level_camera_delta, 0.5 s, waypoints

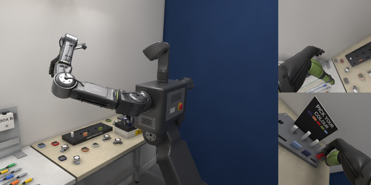R 61 572 1833, -6 95 32, -77 -24 58, 1, tips 14 39 124, 23 54 125, 6 55 125, -10 41 58, -22 41 52. L -422 194 1147, 0 100 0, 80 0 -60, 96, tips 15 12 123, 21 -106 124, 4 -106 125, -13 -107 122, -28 -104 102. Base. Camera 657, 1 23 97, 100 -3 0

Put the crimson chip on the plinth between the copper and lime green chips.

R466406471499501499499t501511496i499496499m500496499r499502498l500500500 L500500500500500500500 B500500500
